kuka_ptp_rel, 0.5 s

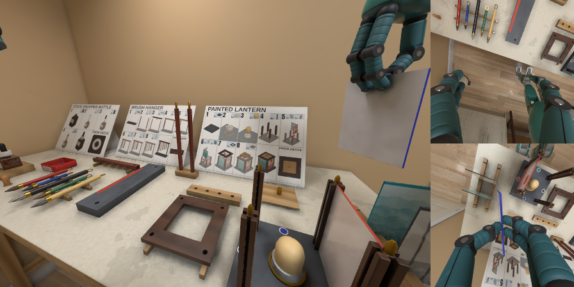R joints 99 68 -62 93 104 -105 -48, 477 -241 320, -3 0 -100, -14 99 1, 0, tips 0 -8 144, 12 6 146, -12 6 146. L joints 97 93 -60 94 -72 110 -62, 416 420 376, -1 0 -100, 1 -100 0, 126, tips 0 75 145, 12 -74 147, -12 -74 147. Torso joints 473. Base. Camera 201 7 290, 95 7 -29, 8 -100 0

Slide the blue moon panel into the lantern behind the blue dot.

R: PTP_REL {A1 5.68, A2 -5.56, A3 -3.39, A4 1.09, A5 5.40, A6 1.11, A7 -23.69}
L: PTP_REL {A1 0.08, A2 0.05, A3 0.05, A4 0.00, A5 0.01, A6 0.05, A7 -0.01}
